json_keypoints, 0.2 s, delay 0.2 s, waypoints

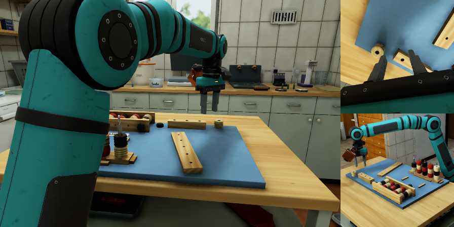R 752 -319 982, 0 0 -100, -67 74 0, 50. Camera -37 -218 1180, 96 6 -26, 6 -100 0
{"arm": {"points": [752.7, -319.9, 1102.0, 775.9, -345.7, 981.8, 728.9, -293.3, 982.1]}}

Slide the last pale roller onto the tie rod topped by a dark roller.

{"arm": {"points": [788.9, -365.8, 1076.0, 812.7, -391.6, 955.9, 765.7, -339.2, 956.0]}}
